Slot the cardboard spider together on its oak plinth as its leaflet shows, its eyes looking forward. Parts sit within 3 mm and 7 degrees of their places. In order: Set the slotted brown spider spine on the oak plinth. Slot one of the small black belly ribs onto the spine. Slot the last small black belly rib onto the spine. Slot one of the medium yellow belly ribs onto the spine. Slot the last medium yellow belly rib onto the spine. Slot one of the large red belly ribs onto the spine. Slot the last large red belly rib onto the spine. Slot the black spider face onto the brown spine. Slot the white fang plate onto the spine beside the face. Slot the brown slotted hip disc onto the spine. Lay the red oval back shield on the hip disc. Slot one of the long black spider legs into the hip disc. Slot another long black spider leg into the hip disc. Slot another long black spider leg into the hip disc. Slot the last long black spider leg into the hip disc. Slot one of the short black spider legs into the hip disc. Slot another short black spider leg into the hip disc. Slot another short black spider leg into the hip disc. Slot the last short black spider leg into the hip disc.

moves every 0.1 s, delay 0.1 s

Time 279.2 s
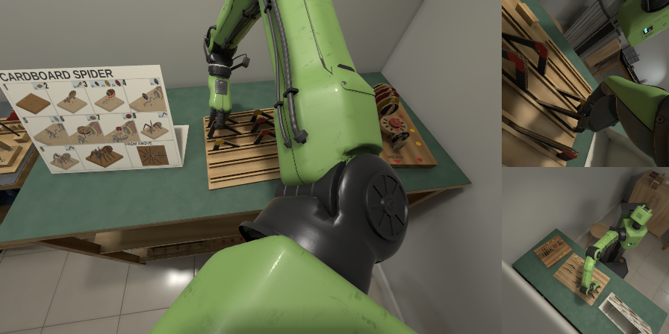C559 R473617364469595494519501402001t515537625i524553626m506554625r490542557e511524347 E448558

R500475500i499496498m499496498e500477500
R500471500e501475499
R500473499e501476499
R500475499e501477500
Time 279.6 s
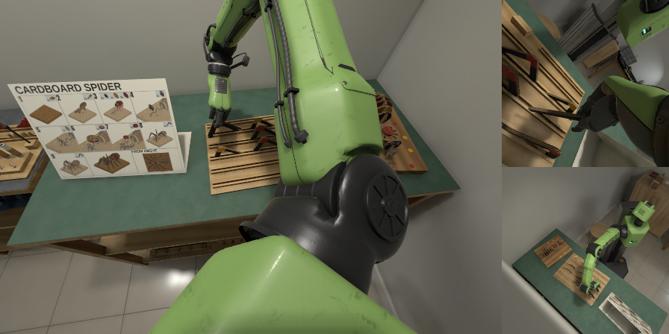C559 R473616364469595494519500402001t513538625i524552626m506556626r490543556e511524347 E448558

R501477499t505516495i499496498m500494498e500478500
R501478500e500478500
R501477500e500478500
R500476499e500477500
